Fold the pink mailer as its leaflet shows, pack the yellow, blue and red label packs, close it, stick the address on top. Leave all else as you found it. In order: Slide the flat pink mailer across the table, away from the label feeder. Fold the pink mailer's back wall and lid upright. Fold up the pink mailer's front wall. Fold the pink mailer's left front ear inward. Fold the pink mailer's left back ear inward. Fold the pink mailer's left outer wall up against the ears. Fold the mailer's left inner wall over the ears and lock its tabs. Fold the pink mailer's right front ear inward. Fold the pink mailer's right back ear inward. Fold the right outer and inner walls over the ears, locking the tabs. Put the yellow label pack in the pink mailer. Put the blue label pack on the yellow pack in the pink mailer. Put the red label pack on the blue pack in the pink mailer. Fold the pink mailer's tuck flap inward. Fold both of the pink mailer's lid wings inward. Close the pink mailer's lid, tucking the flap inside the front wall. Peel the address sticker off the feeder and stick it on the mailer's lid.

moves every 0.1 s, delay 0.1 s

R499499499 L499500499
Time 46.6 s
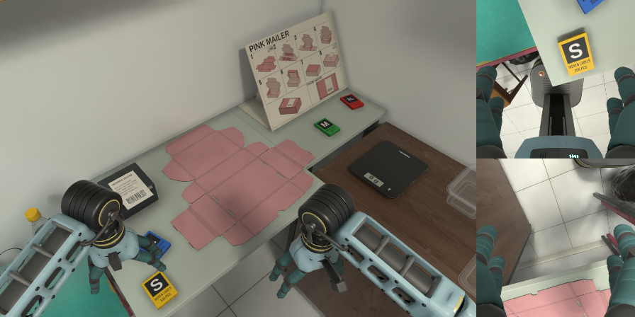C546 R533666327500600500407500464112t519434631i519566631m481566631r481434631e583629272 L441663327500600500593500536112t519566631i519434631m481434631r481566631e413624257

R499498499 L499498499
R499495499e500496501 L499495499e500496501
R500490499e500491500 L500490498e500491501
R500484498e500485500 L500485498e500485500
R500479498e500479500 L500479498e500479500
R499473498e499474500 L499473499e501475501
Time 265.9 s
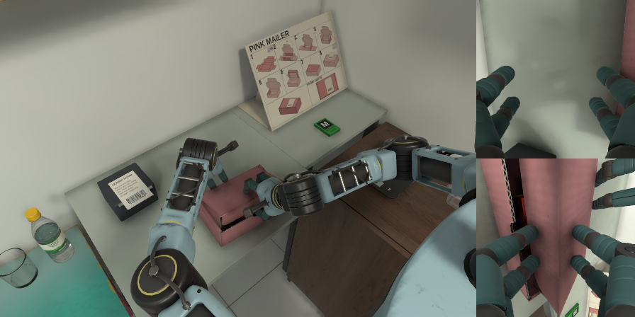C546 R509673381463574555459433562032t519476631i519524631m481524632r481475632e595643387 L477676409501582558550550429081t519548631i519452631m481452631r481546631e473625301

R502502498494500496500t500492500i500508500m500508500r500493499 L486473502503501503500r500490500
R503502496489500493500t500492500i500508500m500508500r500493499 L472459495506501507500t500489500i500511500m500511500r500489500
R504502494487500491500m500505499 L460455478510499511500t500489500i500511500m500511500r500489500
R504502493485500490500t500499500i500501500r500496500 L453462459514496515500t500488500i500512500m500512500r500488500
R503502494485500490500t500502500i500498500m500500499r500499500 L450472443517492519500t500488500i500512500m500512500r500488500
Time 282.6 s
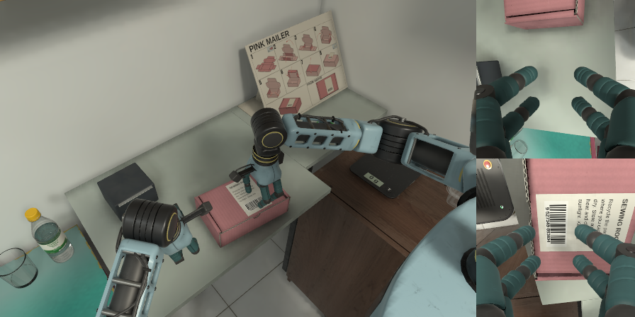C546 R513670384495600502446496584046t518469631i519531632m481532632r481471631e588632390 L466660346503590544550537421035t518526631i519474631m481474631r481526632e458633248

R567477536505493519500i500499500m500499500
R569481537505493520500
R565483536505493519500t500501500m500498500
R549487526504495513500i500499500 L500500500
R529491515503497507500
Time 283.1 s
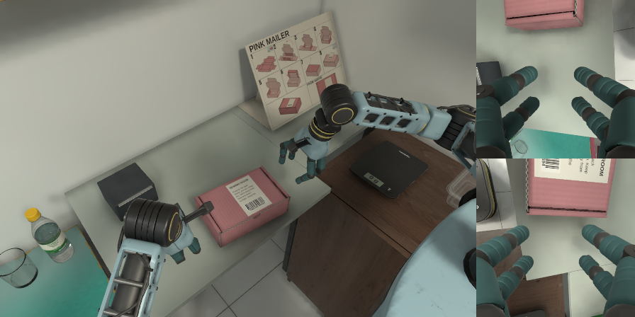C546 R536661398469595506442476578051t518467631i519534631m481534631r481467631e624628395 L467660346503590544549537421035t518526631i519474631m481474631r481526632e458633248

hold
hold
hold
R501500499
hold
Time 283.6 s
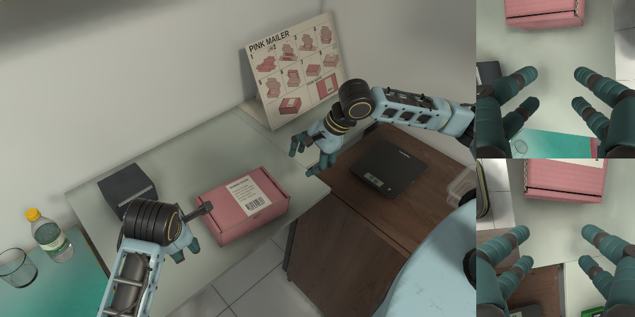C546 R541660401465593507442472577050t518467631i519533631m481533631r481467631e635625393 L466660346503590544549537421035t518526631i519474631m481474631r481526632e458634249

hold
hold
hold
hold
hold
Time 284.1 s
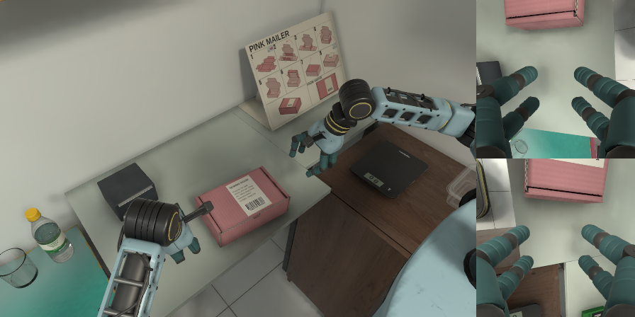C546 R541660401465593507442472577050t518467631i519533631m481533631r481467631e635625393 L466660346503590544549537421035t518526631i519474631m481474631r481526632e458633249

hold
hold
hold
hold
hold
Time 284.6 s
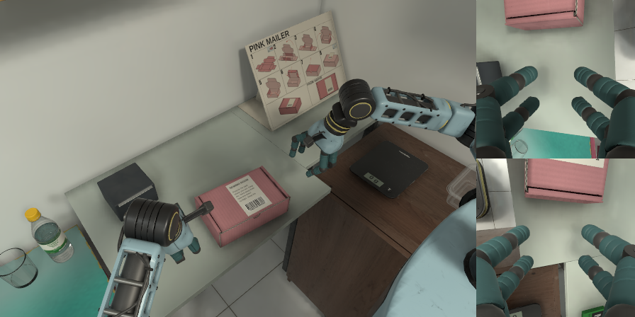C546 R541660401465593507442472577050t518467631i519533631m481533631r481467631e635625393 L466660346503590544549537421035t518526631i519474631m481474631r481526632e458633249

done
